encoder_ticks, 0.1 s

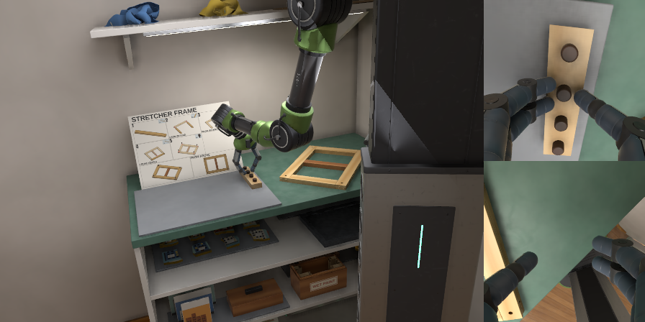R joints -26 5 100 27 -80 132, 464 10 87, -2 -7 -100, -27 -96 7, 55, tips 0 -36 145, 12 36 147, -12 36 147. L joints 51 12 82 39 -107 77, 409 515 45, 0 -1 -100, 49 -87 0, 19, tips 0 19 145, 12 -17 147, -12 -17 146. Torso joints 746. Base. Camera -980 188 662, 90 22 -38, 21 -97 -9
1755,2100,3185,2351,1137,3553,55,0,-36,145,12,36,147,-12,36,147,2623,2187,2986,2492,828,2920,19,0,19,145,12,-17,147,-12,-17,146,746,0,0,2048

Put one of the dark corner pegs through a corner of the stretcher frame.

1756,2100,3185,2351,1137,3553,55,0,-36,145,12,36,147,-12,36,147,2621,2187,2987,2493,829,2922,11,0,15,145,12,-12,147,-12,-13,146,746,0,0,2048
